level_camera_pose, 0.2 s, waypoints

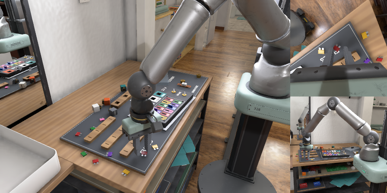R -8 488 523, 0 100 -1, -85 0 -53, 27. Base. Camera 521, 0 49 87, 100 0 0
R498622381500600499415500447027 B500500500

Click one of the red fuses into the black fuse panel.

R498620381498599486401496487027
